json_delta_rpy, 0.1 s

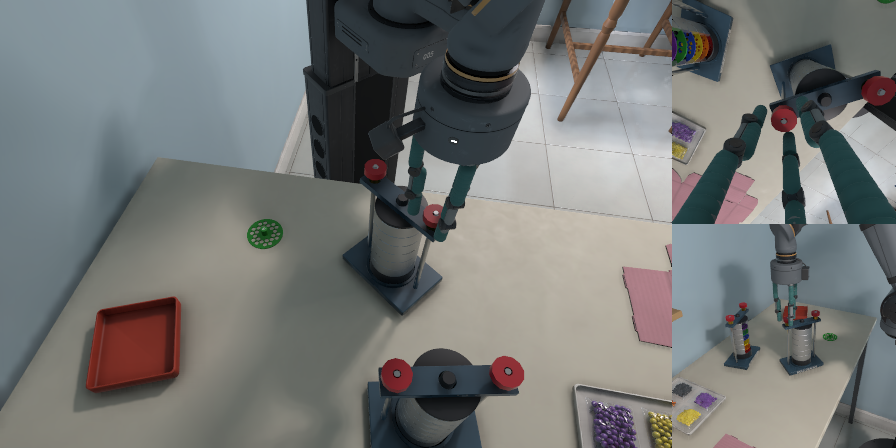R 454 -260 222, -1 0 -100, -84 -54 1, 43. Base. Camera 668 -539 657, -50 30 -81, 54 84 -2

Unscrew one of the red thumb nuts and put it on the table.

{"arm": {"position": {"x": 0.0, "y": -0.2, "z": -0.4}, "grip": 0.16}}
